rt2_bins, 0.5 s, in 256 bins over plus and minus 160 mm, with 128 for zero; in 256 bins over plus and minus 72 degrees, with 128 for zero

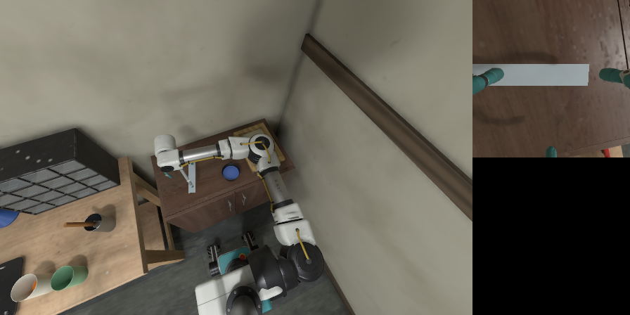R 568 122 895, 0 0 -100, -75 67 0, 136, tips 0 -74 200, 64 37 199, -65 37 200. Base. Head -19 62. Camera 139 -24 1769, 45 -15 -88, -32 -95 0

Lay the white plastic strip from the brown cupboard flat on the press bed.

0 132 140 102 128 128 129 49 128 126 128 130 129 128 127 129 128 128 128 128 128 128
